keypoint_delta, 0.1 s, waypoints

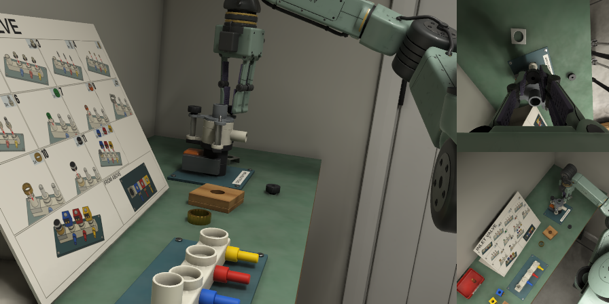R 20 119 998, 0 100 0, 84 0 -54, 24. Base. Camera 261, 2 21 98, 99 -10 0

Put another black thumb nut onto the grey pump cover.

R500501499515501508486501491 B500500500
